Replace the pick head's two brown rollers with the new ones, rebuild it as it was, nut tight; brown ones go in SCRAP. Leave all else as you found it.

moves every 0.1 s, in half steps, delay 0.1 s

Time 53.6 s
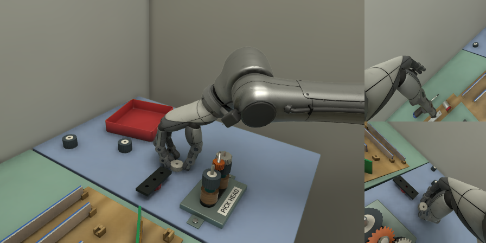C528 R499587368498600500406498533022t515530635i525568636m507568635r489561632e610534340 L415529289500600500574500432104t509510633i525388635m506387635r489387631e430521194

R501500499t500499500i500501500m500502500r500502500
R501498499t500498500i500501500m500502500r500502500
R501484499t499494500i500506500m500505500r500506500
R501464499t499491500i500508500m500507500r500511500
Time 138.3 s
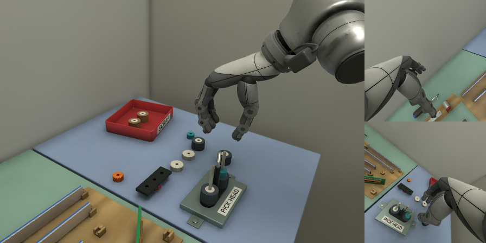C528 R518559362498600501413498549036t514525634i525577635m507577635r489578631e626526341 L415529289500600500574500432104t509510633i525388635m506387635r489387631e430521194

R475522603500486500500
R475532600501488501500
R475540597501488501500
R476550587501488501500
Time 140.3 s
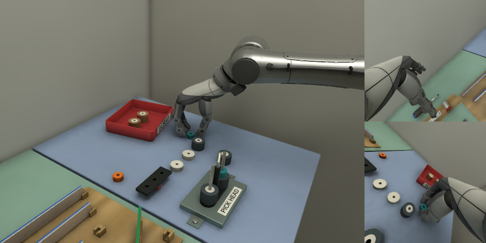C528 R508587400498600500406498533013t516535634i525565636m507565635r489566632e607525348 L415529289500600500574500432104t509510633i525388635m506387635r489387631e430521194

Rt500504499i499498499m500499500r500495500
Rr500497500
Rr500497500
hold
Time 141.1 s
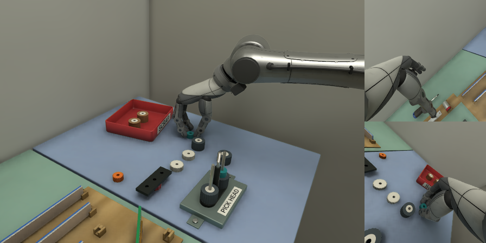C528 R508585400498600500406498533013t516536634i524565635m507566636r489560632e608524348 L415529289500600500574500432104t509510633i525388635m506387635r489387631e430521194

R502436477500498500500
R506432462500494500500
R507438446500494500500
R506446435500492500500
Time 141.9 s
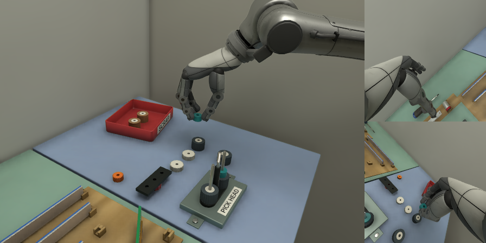C528 R510563378498600501403498525013t516536634i524565635m507566636r489560632e621518348 L415529289500600500574500432104t509510633i525388635m506387635r489387631e430521194

R511472412497490500500
R510472411500490500500
R509478409500490500500
R509484409497490500500
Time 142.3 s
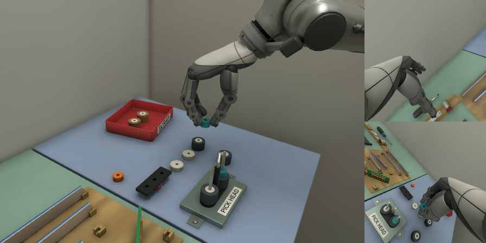C528 R512557360498600501402498518013t516536634i524565635m507566636r489560632e626518346 L415529289500600500574500432104t509510633i525388635m506387635r489387631e430521194

R510492413499490499500
R508508433499492499500
R506522453499494499500
R504524476
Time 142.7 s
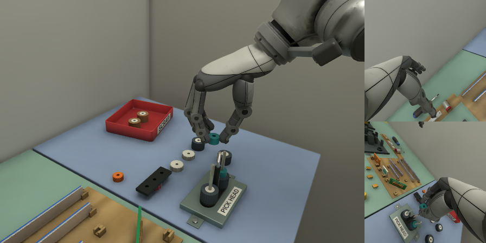C528 R514557344498600500401498512013t516536634i524565635m507566636r489560632e627522343 L415529289500600500574500432104t509510633i525388635m506387635r489387631e430521194

R501518493499498501500
R500512497
R501504499500500500500
hold
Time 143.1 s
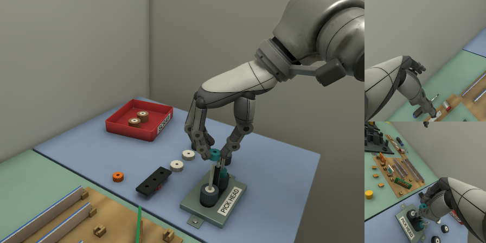C528 R514561342498600500401498510013t516536634i524565635m507566636r489560632e627523342 L415529289500600500574500432104t509510633i525388635m506387635r489387631e430521194

hold
R500506497
R500512497
R501512499
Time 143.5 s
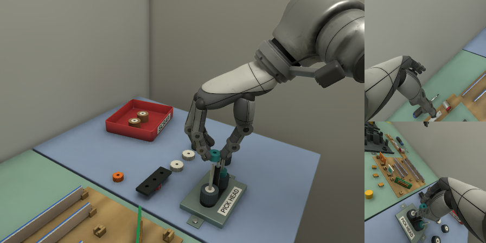C528 R514562342498600500401498511013t516536634i524565635m507566636r489560632e627524341 L415529289500600500574500432104t509510633i525388635m506387635r489387631e430521194

R501510499
R500510497
R500508497
R501504499
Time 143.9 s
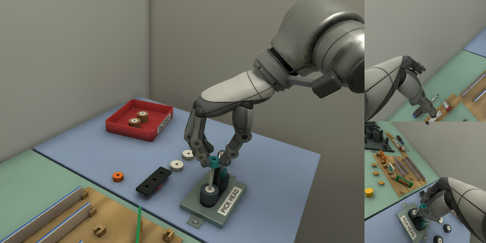C528 R514565342498600500401498511013t516536634i524565635m507566636r489560632e628525341 L415529289500600500574500432104t509510633i525388635m506387635r489387631e430521194

hold
hold
R500498497
R500500497
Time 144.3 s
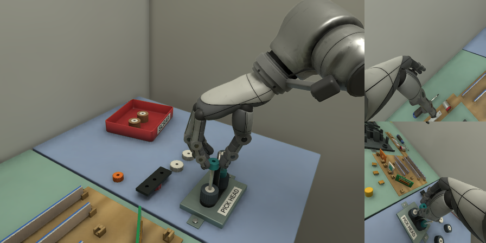C528 R514565342498600500401498511013t516536634i524565635m507566636r489560632e628525340 L415529289500600500574500432104t509510633i525388635m506387635r489387631e430521194

R500512497
R500526497
R501538499
R501546499
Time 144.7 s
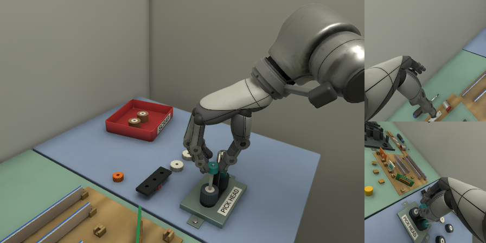C528 R514569342498600500401498511013t516536634i524565635m507566636r489560632e628528338 L415529289500600500574500432104t509510633i525388635m506387635r489387631e430521194

R501538496
R500522497
R501510499
hold
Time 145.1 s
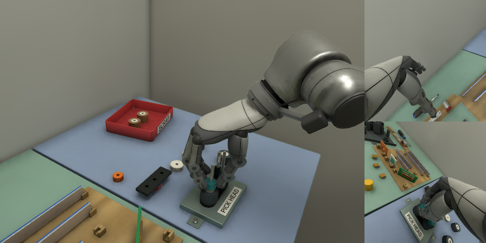C528 R514576342498600500401498511013t516536634i524565635m507566636r489560632e628530336 L415529289500600500574500432104t509510633i525388635m506387635r489387631e430521194

hold
hold
R500500497t501502500i500499500
R500502497t500501500i500500501m500499500
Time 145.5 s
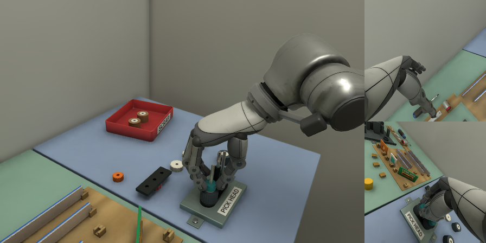C528 R514577342498600500401498511013t516536634i524565635m507566636r489560632e628531336 L415529289500600500574500432104t509510633i525388635m506387635r489387631e430521194

Rt500499500i500501500m500501500r500501500
hold
Rt500499500i500502500m500502500r500502500
R501496499t500498500i500502500m500502500r500502500
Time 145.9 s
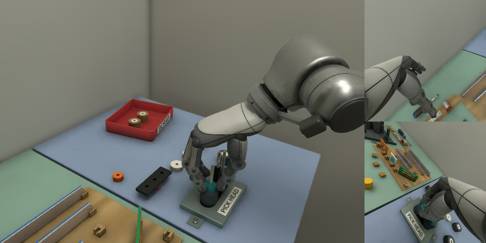C528 R514577342498600500401498511015t516535634i525566635m507567636r489561632e628531336 L415529289500600500574500432104t509510633i525388635m506387635r489387631e430521194

R501484499t499495500i500505500m500505500r500506500
R501468499t499492500i500508500m500508500r500511500
R501444499t498490500i500511500m500510500r500511499
R500428500t498489500i500512500m500511500r500515500
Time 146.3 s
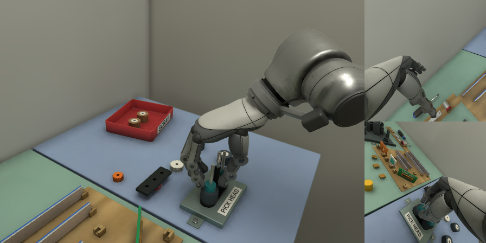C528 R514573342498600500401498511028t515529634i525573636m507573636r489569632e628528338 L415529289500600500574500432104t509510633i525388635m506387635r489387631e430521194

R499430510r500512500
R499444524500504497500
R499468554500508497500
R495490581500512500500
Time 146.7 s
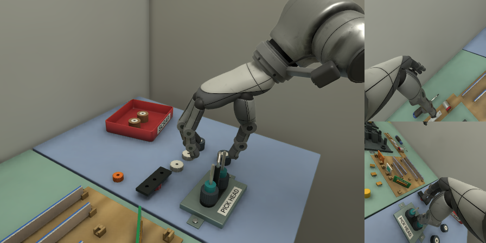C528 R514560346499600500401499513047t513520634i525583635m507582636r489583631e627521344 L415529289500600500574500432104t509510633i525388635m506387635r489387631e430521194

R494508596500514500500
R496518601500514500500
R497528599500516500500
R496536595501516501500
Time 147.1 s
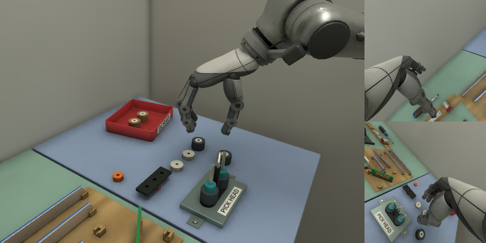C528 R513562368500600499403500522047t513519635i525583635m507582636r489583631e624518347 L415529289500600500574500432104t509510633i525388635m506387635r489387631e430521194

R496546586503512500500
R498554575503510500500
R497554552503508500500
R499552530503506500500
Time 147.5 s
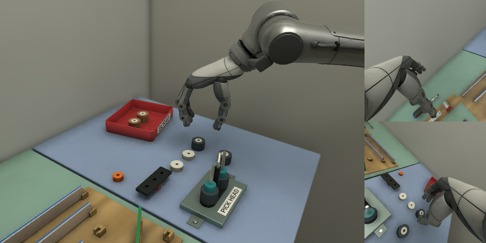C528 R512573386500600499405500531047t513519635i525583635m507582636r489583631e618521348 L415529289500600500574500432104t509510633i525388635m506387635r489387631e430521194

R500540511
R501526501
R500510497
hold
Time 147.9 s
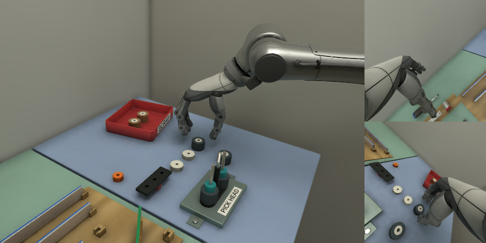C528 R512580389500600500406500533047t513519635i525583635m507582636r489583631e617524346 L415529289500600500574500432104t509510633i525388635m506387635r489387631e430521194

hold
R500516497t501504500i500498500m500497500r500498500
R500534497t501508500i500495500m500494500r500495500
R501528496t502511500i500491500m500491500r500491500
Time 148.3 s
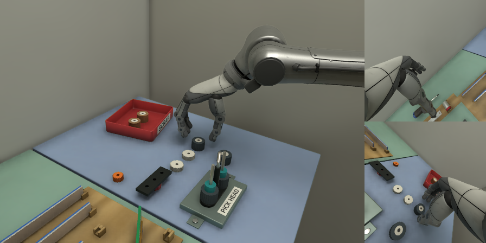C528 R512583389500600500406500533044t514521634i525582635m507581636r489582631e616526345 L415529289500600500574500432104t509510633i525388635m506387635r489387631e430521194

R501512499t502511500i500490500m500490500r500490500
R500502497500500500500t501505500i500489500m500494500
Rt500501500i500495500m500494500r500495500
Rt500504498i500499499m500499499r500495500
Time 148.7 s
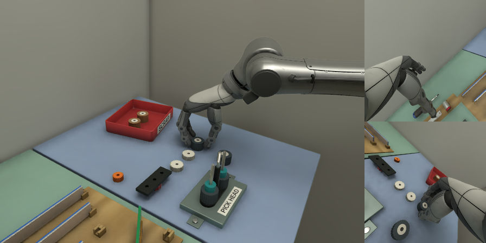C528 R512586389500600500406500533026t515530635i525572636m507572636r489572631e615526345 L415529289500600500574500432104t509510633i525388635m506387635r489387631e430521194

Rt501510497i500499499m500499499
Rt501514496i499497498
R501494499t501511497i499494498m500497498
R501482499t501510497i499493498m500495498
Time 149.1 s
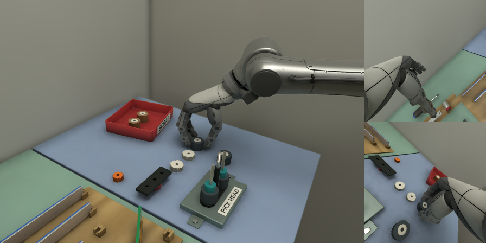C528 R512586389500600500406500533025t516532634i525573635m507573636r489567631e615526345 L415529289500600500574500432104t509510633i525388635m506387635r489387631e430521194

R501464496t500509498
R502434489500502500500t500510498
R505410480500504500500t500510498
R510404460500506500500t501510498
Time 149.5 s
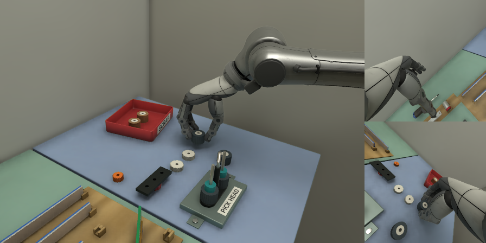C528 R512576387499600500406500534024t515532634i525573635m507572635r489567631e619522347 L415529289500600500574500432104t509510633i525388635m506387635r489387631e430521194

R514412439500510500500t501510497
R519430419500514500500t501510497m499496499
R521448405499516499500t501510497
R524466399499516499500t500510498
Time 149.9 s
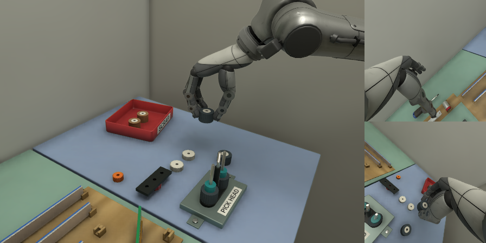C528 R515560374499600501409499542024t515532634i525573635m506572635r489567631e626520345 L415529289500600500574500432104t509510633i525388635m506387635r489387631e430521194

R523482403499516499500t500510498
R519498416499514499500t500510498
R514510436499510499500t500510497
R507518463t500510497
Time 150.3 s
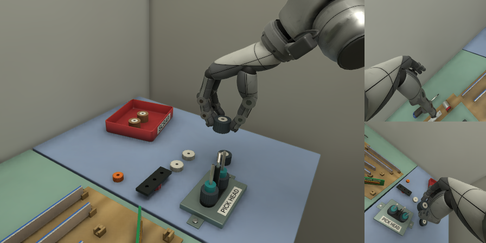C528 R520557355499600500414499551024t515532634i525572635m506572635r489567631e629527339 L415529289500600500574500432104t509510633i525388635m506387635r489387631e430521194

R504520484499502499500t500510497
R501512496t500510498
R501504499t500510498
Rt500510498
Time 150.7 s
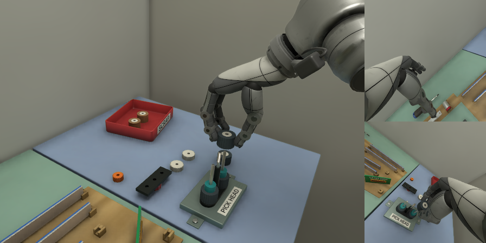C528 R520560352500600500415500553024t515531634i525572635m506572635r489567631e629528337 L415529289500600500574500432104t509510633i525388635m506387635r489387631e430521194

Rt500510497
Rt500510497
R501506499t500510497
R503514497t500510498
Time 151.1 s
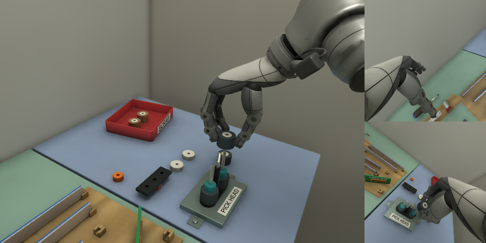C528 R520560352500600500415500553024t515532634i525573635m506572635r489567631e629529337 L415529289500600500574500432104t509510633i525388635m506387635r489387631e430521194

R503514497t500510498
R501508499t500510498
R500508497t500510497
R500510497t499510497
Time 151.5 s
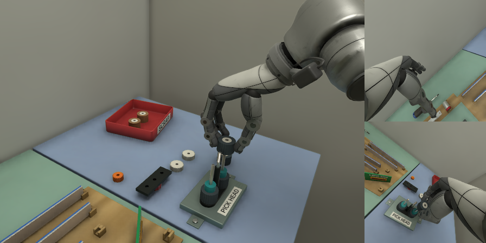C528 R521563352500600500415500553024t515532634i525572635m506572635r489567631e629530336 L415529289500600500574500432104t509510633i525388635m506387635r489387631e430521194

Rt499510497
Rt499510498m501496499
Rt499510498
Rt499510498
